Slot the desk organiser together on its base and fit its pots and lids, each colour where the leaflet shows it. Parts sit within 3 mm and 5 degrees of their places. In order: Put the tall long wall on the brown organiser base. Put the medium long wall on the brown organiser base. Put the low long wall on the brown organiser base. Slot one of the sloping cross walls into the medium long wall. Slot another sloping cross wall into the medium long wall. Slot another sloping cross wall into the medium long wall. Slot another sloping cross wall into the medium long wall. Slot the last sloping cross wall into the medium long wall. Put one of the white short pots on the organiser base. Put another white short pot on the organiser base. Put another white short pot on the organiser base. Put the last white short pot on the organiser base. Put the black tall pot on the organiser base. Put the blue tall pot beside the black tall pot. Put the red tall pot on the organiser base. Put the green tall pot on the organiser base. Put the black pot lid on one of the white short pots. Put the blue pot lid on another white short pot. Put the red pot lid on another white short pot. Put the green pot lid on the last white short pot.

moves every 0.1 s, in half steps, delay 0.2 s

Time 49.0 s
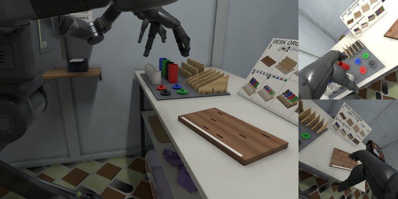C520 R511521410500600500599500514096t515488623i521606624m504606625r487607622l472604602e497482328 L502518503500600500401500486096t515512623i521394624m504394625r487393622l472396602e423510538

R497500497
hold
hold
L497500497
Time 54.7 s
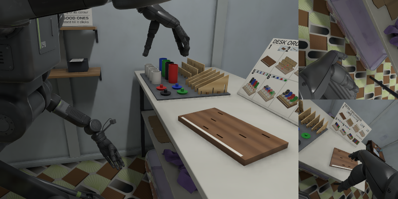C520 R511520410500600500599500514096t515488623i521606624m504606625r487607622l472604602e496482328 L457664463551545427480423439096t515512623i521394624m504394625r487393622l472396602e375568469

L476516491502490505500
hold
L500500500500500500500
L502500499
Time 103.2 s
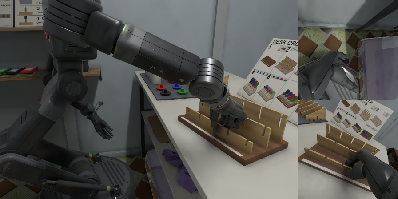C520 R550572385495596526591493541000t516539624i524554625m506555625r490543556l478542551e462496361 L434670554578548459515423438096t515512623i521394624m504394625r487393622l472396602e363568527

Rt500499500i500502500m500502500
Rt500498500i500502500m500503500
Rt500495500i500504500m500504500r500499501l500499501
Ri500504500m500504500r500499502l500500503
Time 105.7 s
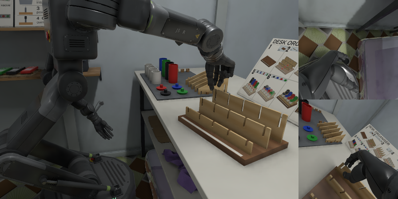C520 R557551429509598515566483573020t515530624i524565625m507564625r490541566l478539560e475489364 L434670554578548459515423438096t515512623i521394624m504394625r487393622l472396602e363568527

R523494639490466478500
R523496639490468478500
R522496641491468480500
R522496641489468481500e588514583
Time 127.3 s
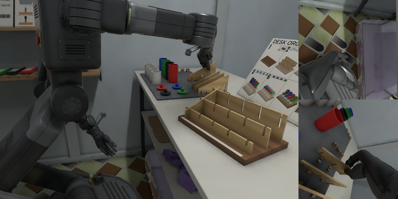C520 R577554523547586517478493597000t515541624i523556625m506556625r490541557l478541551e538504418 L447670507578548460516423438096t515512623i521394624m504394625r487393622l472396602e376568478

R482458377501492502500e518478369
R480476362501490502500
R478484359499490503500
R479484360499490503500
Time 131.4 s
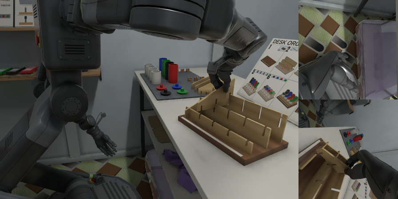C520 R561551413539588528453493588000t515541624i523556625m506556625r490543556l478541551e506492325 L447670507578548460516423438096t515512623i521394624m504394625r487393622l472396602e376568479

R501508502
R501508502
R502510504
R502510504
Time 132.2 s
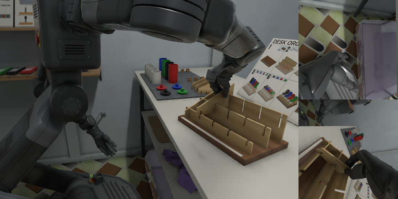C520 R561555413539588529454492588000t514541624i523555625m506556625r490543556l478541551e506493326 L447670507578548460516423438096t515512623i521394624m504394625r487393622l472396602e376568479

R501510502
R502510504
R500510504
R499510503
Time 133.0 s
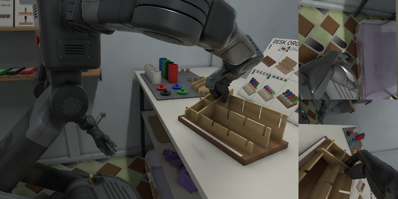C520 R561560413539588529454492588000t514541624i523555625m506556625r490543556l478541551e507493326 L447670507578548460516423438096t515512623i521394624m504394625r487393622l472396602e376568479

R502510504
R502510504
R501506502
hold
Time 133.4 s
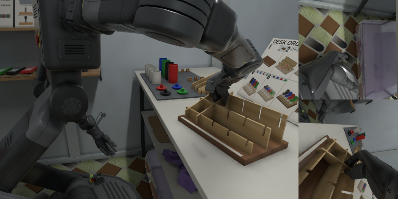C520 R561562413539588529454492588000t514541624i523555625m506556625r490543556l478541551e508494327 L447670507578548460516423438096t515512623i521394624m504394625r487393622l472396602e376568479

R501502502
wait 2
Rt501508497i500496498m500496498
Rt501500500i500499500m500499500
Rt500499500i500501500m500501500
Rt500499500i499502500m500502500
Rt500498500i500503500m500503500
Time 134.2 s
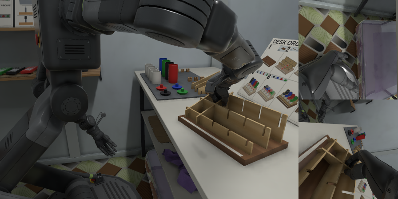C520 R561563413539587529454492588002t514539624i524556626m506556625r490543556l478541551e508494327 L447670507578548460516423438096t515512623i521394624m504394625r487393622l472396602e376568479

Rt500498500i500503500m500503500
Rt500497500i500503500m500503500
Rt500496500r500498504l500500503
Rt501496500i500501500r500499503l500499503
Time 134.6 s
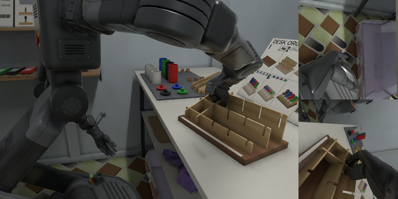C520 R561563413539588528454492588007t514537624i523559625m506560625r490543556l478541551e508494327 L447670507578548460516423438096t515512623i521394624m504394625r487393622l472396602e376568479

Rr500498507l501498506
Rr500499504
Rl500500503
Rr500500502l500500502
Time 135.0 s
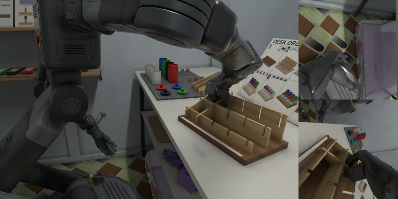C520 R561563413539588529454492588013t515533624i523560625m506561625r490541561l479540556e508494327 L447670507578548460516423438096t515512623i521394624m504394625r487393622l472396602e376568478

Rl500500502
Rr500500502
R501494502r500500502
R501466502
R501436508
R507422541500502500500
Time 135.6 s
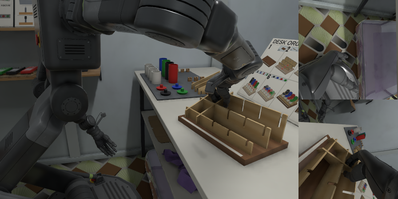C520 R561563413539588528454492588013t515533624i523560625m506561625r490540565l479540559e508494327 L447670507578548460516423438096t515512623i521394624m504394625r487393622l472396602e376568479

R513426578498506501500t500497500i500503500m500503501
R521454615497508499500t500496500i500504500
R526484635499510498500t500497500e584514576
R526500646501510497500m500501500
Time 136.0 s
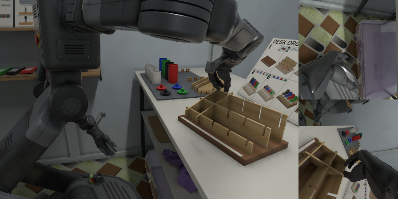C520 R562549420539588528455492589014t515532624i523561625m506562625r490540566l479540559e510494328 L447670507578548460516423438096t515512623i521394624m504394625r487393622l472396602e376568479

R527500648501512497500
R525502644499512498500
R526500646499512498500
R526502646499512498500e557502628
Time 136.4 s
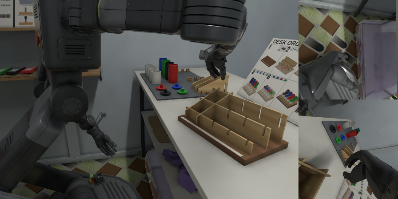C520 R567547448542587524462493592020t515529624i523564625m506564626r490540566l479540559e527497346 L447670507578548460516423438096t515512623i521394624m504394625r487393622l472396602e376568478

R526504646501512497500e547498635
R526502646501510497500e535498638
R527504643501510497500
R527506643501512497500
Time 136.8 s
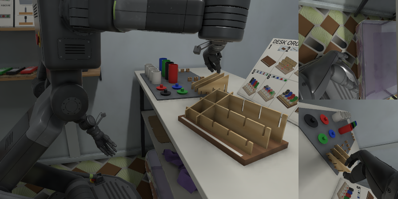C520 R573548478544587520469494595020t515529624i523564625m506564625r490540566l479540559e540497373 L447670507578548460516423438096t515512623i521394624m504394625r487393622l472396602e376568479

R524518632501510497500
R515540592499506498500
R509558544499504498500
R505546511
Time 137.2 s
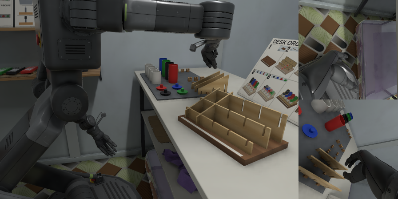C520 R578549507546587517476494597020t515529624i523564625m506564625r490540566l479540559e542499402 L447670507578548460516423438096t515512623i521394624m504394625r487393622l472396602e376568478

hold
R501502497
hold
hold
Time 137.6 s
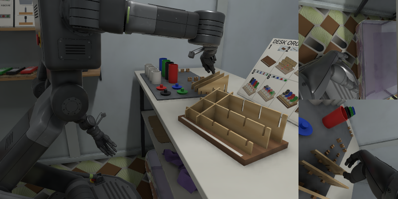C520 R579557513547587516478494597020t515529624i523564625m506564625r490540566l479540559e541503409 L447670507578548460516423438096t515512623i521394624m504394625r487393622l472396602e376568478

hold
hold
R498498496
hold
hold
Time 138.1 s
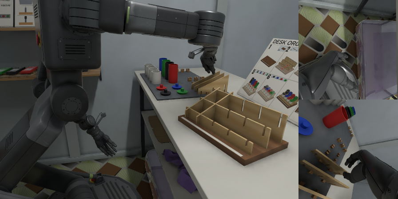C520 R579558512547587516478494597020t515529624i523564625m506564625r490540566l479540559e541504409 L447670507578548460516423438096t515512623i521394624m504394625r487393622l472396602e376568478

hold
R500512500e499500503
R500524500502500499500e499506503
R500532500
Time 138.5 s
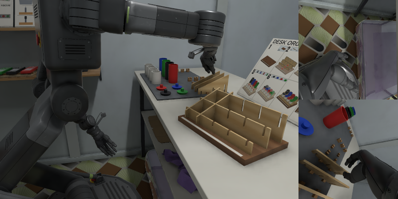C520 R579558512547587516478494597020t515529624i523564625m506564625r490540566l479540559e541504409 L447670507578548460516423438096t515512623i521394624m504394625r487393622l472396602e376568478

R499530498t500503500i500497500m500497500
R499522498t500505500i500495500m500495500
R500512500t500505500m500495500
Rt500505500i500495500m500494500
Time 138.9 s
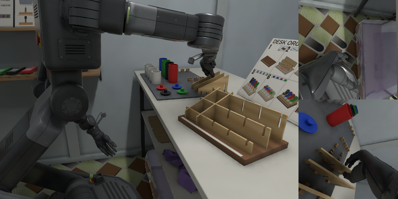C520 R579564512548586516478494597017t515531624i523563625m506563626r490540566l479540559e540506409 L447670507578548460516423438096t515512623i521394624m504394625r487393622l472396602e376568478

Rt500504500i500495500m500494500
Rt500504500i500495500m500494500
Rt500504500i500494500m500494500
Rt500500499i500494500m500499500
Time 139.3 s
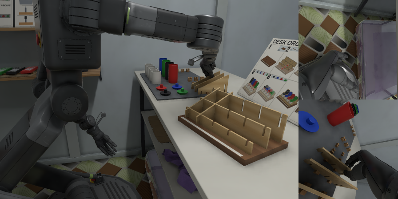C520 R579565512548586516478494597005t515536624i523557626m506555626r490540566l479540559e540507409 L447670507578548460516423438096t515512623i521394624m504394625r487393622l472396602e376568478

Rt501506498i500498499m500497498
Rt501514495i499496497m500495496r500500497l500500498
Rt502520493i498494496m499492495
Rt502518494l501500497
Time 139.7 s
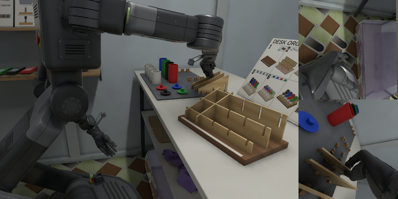C520 R579565512548586516478494597002t515536624i524553626m506553626r490540566l479540559e540507409 L447670507578548460516423438096t515512623i521394624m504394625r487393622l472396602e376568478

R500496500i498492497r500500497
R500484500t502516494l501501498
R500468500r500500497l500500498
R498460501
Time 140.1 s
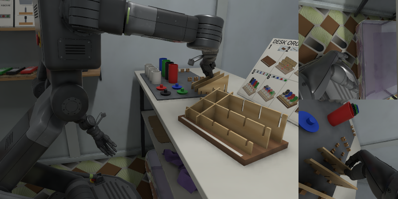C520 R579565512548586516478494597000t515539624i524554625m506554625r491540562l479540556e540507409 L447670507578548460516423438096t515512623i521394624m504394625r487393622l472396602e376568478

R497464499r500500497l500500498
R499478498
hold
R500498500r499501498l500501498
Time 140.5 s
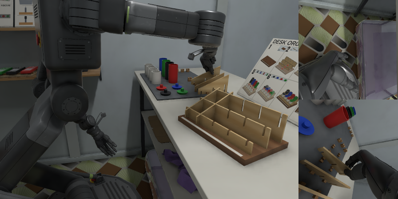C520 R579558512548586517478494597000t515539624i524554625m506553625r491540559l479540554e541504408 L447670507578548460516423438096t515512623i521394624m504394625r487393622l472396602e376568478

R500498500
hold
R500480500r500502499l500501499
R500450500
R498422481500498500500
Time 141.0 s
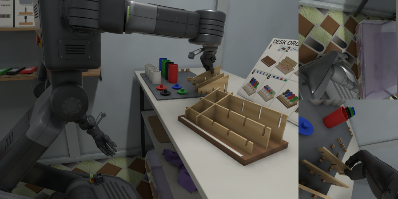C520 R579557512548586516478494597000t515539624i524554625m506553625r490541556l478541552e541503408 L447670507578548460516423438096t515512623i521394624m504394625r487393622l472396602e376568478

R494412448498496501500e511452440
R490428410498494501500e509458404
R487454379498490501500e502474377
R485478360498488501500e491492362
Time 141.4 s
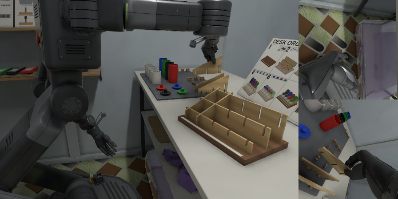C520 R579542506547586517476494597000t515539624i524554625m506553625r490543556l478542551e542497402 L447670507578548460516423438096t515512623i521394624m504394625r487393622l472396602e376568478

R486484355498488501500e478496363
R484488356498490501500e467500368
R483486359499490503500e456500373
R485488358497488503500e447500377
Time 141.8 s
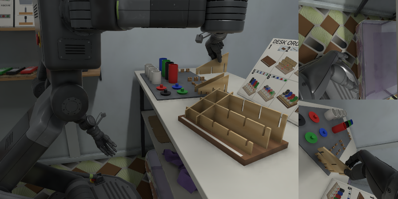C520 R576537478546586520469495595000t515539624i524554625m506553625r490543556l478542551e541493376 L447670507578548460516423438096t515512623i521394624m504394625r487393622l472396602e376568479

R485488358496488502500
R485486360496488502500
R485486360496488502500
R486486357498488501500
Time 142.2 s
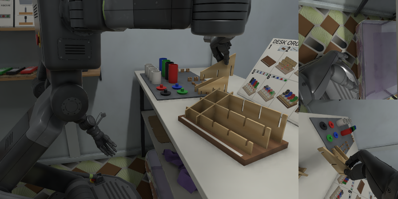C520 R572534448545587522462496592000t515539624i524554625m506553625r490543556l478542551e530493350 L447670507578548460516423438096t515512623i521394624m504394625r487393622l472396602e376568479

R485488360498490501500
R485488360496490502500
R485494360496488502500
R489512387498490501500
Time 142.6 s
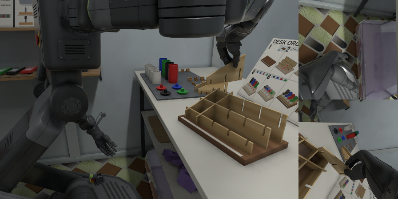C520 R569532419543587525455496589000t515539624i524554625m506553625r490543556l478542551e514492332 L447670507578548460516423438096t515512623i521394624m504394625r487393622l472396602e376568479

R495544434499494503500
R500552476
R503532497
hold
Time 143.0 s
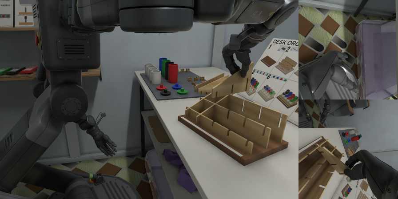C520 R567536400541587527450497586000t515539624i524554625m506553625r490543556l478542551e502490323 L447670507578548460516423438096t515512623i521394624m504394625r487393622l472396602e376568479

hold
Rt501516494m500492497
hold
hold
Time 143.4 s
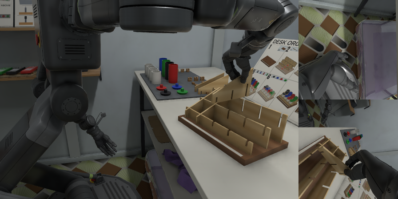C520 R567539400540588527450497586000t515539624i524554625m506553625r490543556l478542551e502490323 L447670507578548460516423438096t515512623i521394624m504394625r487393622l472396602e376568479

R502498504
R502498505
hold
hold
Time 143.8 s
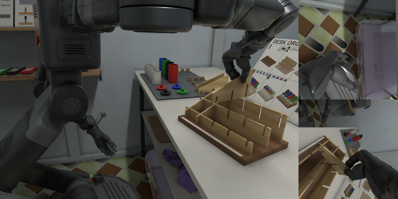C520 R567539400540588527450497586000t515539624i524554625m506554626r490543556l478542551e502490323 L447670507578548460516423438096t515512623i521394624m504394625r487393622l472396602e376568479

hold
R499512503503500497500
R499526503506500495500
R499536503505500496500
R501540502
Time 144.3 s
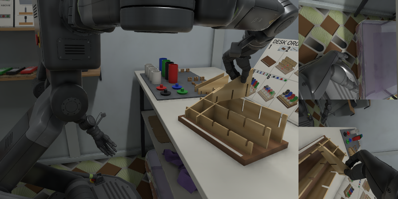C520 R567539400541587527450497586000t515539624i524554625m506554626r490543556l478542551e502491323 L447670507578548460516423438096t515512623i521394624m504394625r487393622l472396602e376568479

R500540504
R499538503
R499522503
hold
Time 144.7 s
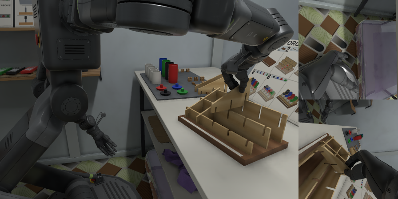C520 R567548400543586529450496586000t515539624i524554625m506554626r490543556l478542551e501491323 L447670507578548460516423438096t515512623i521394624m504394625r487393622l472396602e376568479

hold
R501498502
hold
R501500502
R501504502
R501508502
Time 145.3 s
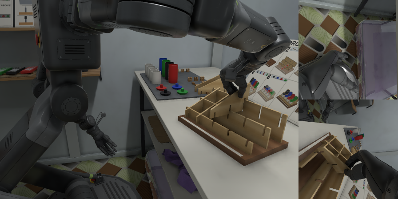C520 R567551400543586529450496586000t515539624i524554625m506554626r490543556l478542551e502491323 L447670507578548460516423438096t515512623i521394624m504394625r487393622l472396602e376568479

R501510502
R501510502
R501510502
R501510502
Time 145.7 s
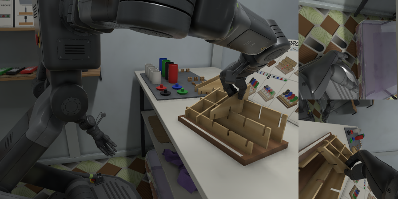C520 R567552400543586529450496586000t515539624i524554625m506554626r490543556l478542551e502491323 L447670507578548460516423438096t515512623i521394624m504394625r487393622l472396602e376568479

R502510504
R502510504
R501510502
R499510503
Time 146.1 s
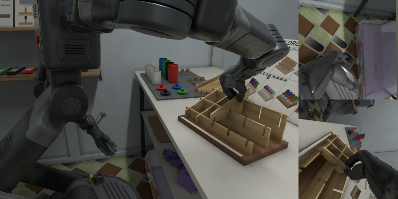C520 R567554400543586529450496586000t515539624i524554625m506554626r490543556l478542551e503491323 L447670507578548460516423438096t515512623i521394624m504394625r487393622l472396602e376568479

R499510503
R502510504
R502508504
R501508502
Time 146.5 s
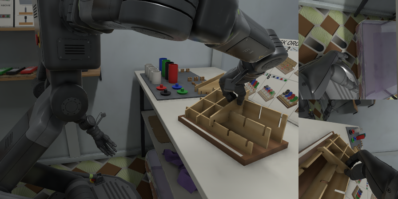C520 R567557400543586529450496586000t515539624i524554625m506554626r490543556l478542551e503492324 L447670507578548460516423438096t515512623i521394624m504394625r487393622l472396602e376568479

R501508502
R501510502
R499510503
R499510503m499491495
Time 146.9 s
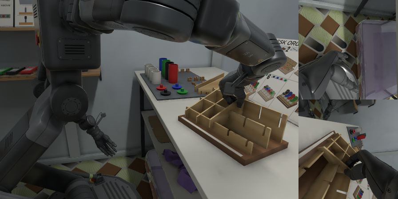C520 R567559400543586529450496586000t515539624i524554625m506554626r490543556l478542551e504492324 L447670507578548460516423438096t515512623i521394624m504394625r487393622l472396602e376568479

R501510502
R501510502
R501508502
R501506502
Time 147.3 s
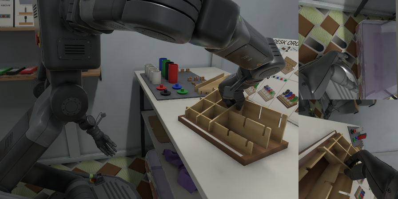C520 R567561400543586529450496586000t515539624i524554625m506553626r490543556l478542551e504492324 L447670507578548460516423438096t515512623i521394624m504394625r487393622l472396602e376568479

hold
hold
Rt501512496i499493498m500494497
Rt500504499i500498499m500498499
Rt500499500i500501500m500501500
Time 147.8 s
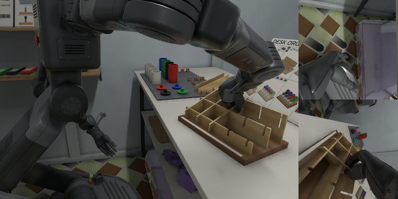C520 R567563400543586529450496586000t515539624i524554626m506554626r490543556l478542551e505492325 L447670507578548460516423438096t515512623i521394624m504394625r487393622l472396602e376568479

Rt500499500m500501500
Rt500498500i499502500m500502500
Rt500498500i500502500m500502500
Rt500496500i500505500m500506500r500499502l500499501
Rr500497503l500500503
Rr500498506l501498505
Rr500499504l500499503
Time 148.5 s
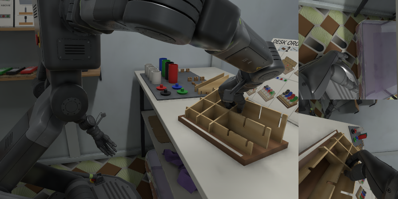C520 R567563400543586529450496586007t514535624i524558625m506557626r490542556l478542551e505492325 L447670507578548460516423438096t515512623i521394624m504394625r487393622l472396602e376568479

Rr500500503l501498505
Rr500500502
Rr500500502l501499503
Rr500500502l500500502
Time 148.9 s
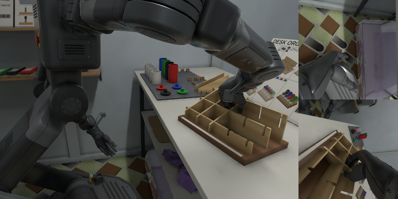C520 R567563400543586529450496586013t515533624i524561626m506561626r490540562l478540556e505492325 L447670507578548460516423438096t515512623i521394624m504394625r487393622l472396602e376568479

Rr500500502
Rr500500502
R502482504r500500502
R502450504
R503428527500502500500
